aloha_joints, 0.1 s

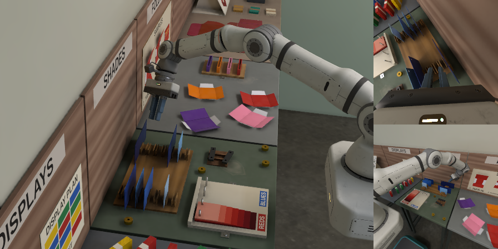R joints 29 71 47 34 78 76, 729 -229 130, 11 57 -82, 90 -40 -16, 14. Torso joints 603. Base. Camera 413 1366 1067, 11 -85 -51, -99 -16 5
[0.503, 1.234, 0.813, 0.595, 1.353, 1.323, 0.13, 0.603, 0.000, 0.000, 0.000]

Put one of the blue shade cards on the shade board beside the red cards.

[0.493, 1.314, 0.623, 0.511, 1.393, 1.254, 0.13, 0.603, 0.000, 0.000, 0.000]
